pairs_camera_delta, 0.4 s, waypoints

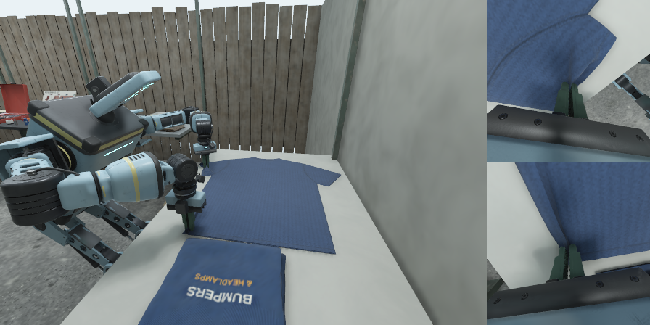R -176 206 706, 1 92 39, 99 5 -15, 5. L -199 15 1151, -1 92 39, -93 14 -35, 4. Base. Camera 481, 0 -92 -39

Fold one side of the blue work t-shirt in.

R: position x=-2 y=-5 z=-3 rotation rx=+0.0 ry=-0.1 rz=+0.2 grip=+1 | L: position x=-1 y=-12 z=-4 rotation rx=+0.1 ry=+0.8 rz=+0.4 grip=-4 | base forward=+0 left=+0 turn_left=+0.0
